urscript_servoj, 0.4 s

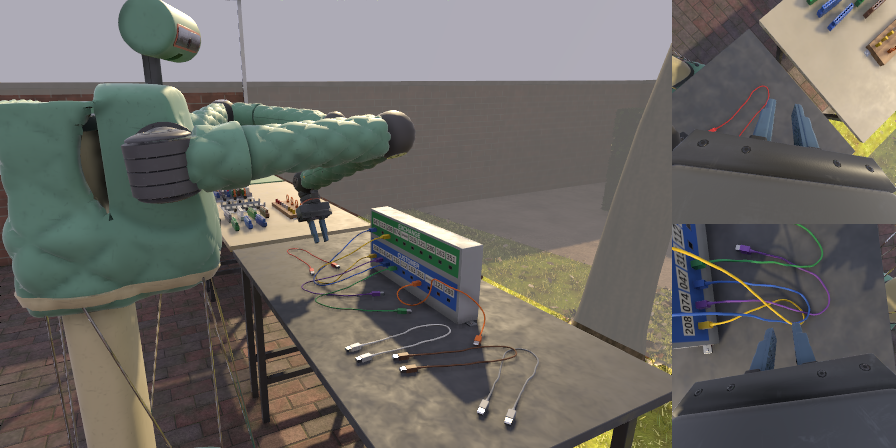R joints 95 -9 -110 101 -86 99 7, 508 230 132, 11 -51 -85, -98 -21 0, 24. L joints 118 74 -118 121 -85 116 -1, 552 508 315, -35 36 -86, 72 69 -1, 24. Torso joints 718. Base. Camera 151 -1140 590, 28 92 -28, 96 -29 -2
servoj([1.6581, -0.1644, -1.9280, 1.7668, -1.4934, 1.7303, 0.1299]) # right
rq_move(200) # right
servoj([2.0583, 1.2927, -2.0536, 2.1165, -1.4772, 2.0188, -0.0174]) # left
rq_move(200) # left
set_torso([0.718])
set_base([0.000, 0.000, 0.0000])

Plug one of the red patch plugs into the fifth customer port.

servoj([1.5389, -0.2295, -1.9560, 1.6329, -1.4323, 1.6904, 0.3756]) # right
servoj([2.0580, 1.2922, -2.0526, 2.1180, -1.4771, 2.0191, -0.0178]) # left
set_base([0.000, 0.000, -0.0005])
